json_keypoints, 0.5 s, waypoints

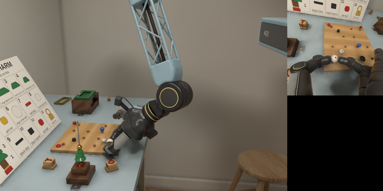R 625 -50 829, 71 -24 -66, -18 -97 16, 17, tips 0 -23 158, 30 118 162, 0 17 160, -30 120 161. Base. Camera 482 778 1261, 4 -95 -31, -100 -4 0
{"arm": {"points": [539.7, -20.9, 907.9, 628.2, -32.2, 825.7, 621.6, -67.7, 831.6], "thumb": [0.0, -22.6, 157.8], "index": [30.3, 118.2, 162.3], "middle": [0.0, 17.3, 160.1], "ring": [-30.3, 120.4, 160.8]}, "base": [0.0, 0.0, 0.000]}

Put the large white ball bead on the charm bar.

{"arm": {"points": [539.8, -20.9, 914.1, 626.9, -39.7, 833.1, 623.1, -60.2, 836.6], "thumb": [0.0, -20.8, 157.0], "index": [30.3, 112.9, 166.5], "middle": [0.0, 14.3, 158.1], "ring": [-30.3, 113.3, 166.0]}}
